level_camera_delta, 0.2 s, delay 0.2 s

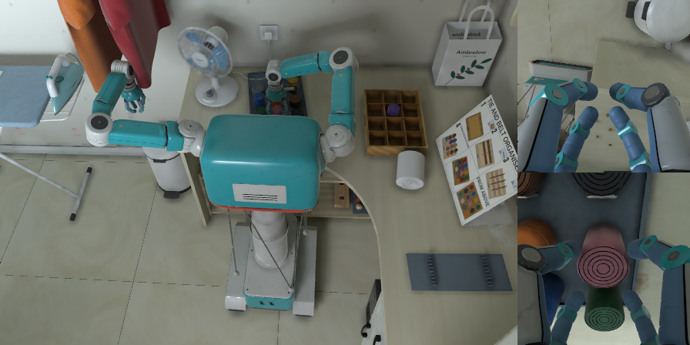R -25 1535 1448, 0 100 0, -67 0 -74, 60, tips 0 -36 123, 37 0 123, 0 37 123, -37 0 123. L -607 1422 1375, -1 100 -1, -73 0 68, 20, tips 0 17 123, 17 0 123, 0 -17 123, -17 0 123. Base. Camera 1621, -6 81 58, 100 7 0

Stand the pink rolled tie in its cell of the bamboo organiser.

R502521501500500500501t500500500i500500500m500500500r501500500 L500500500500500500499i500500500m500500500r501500500 B500500500
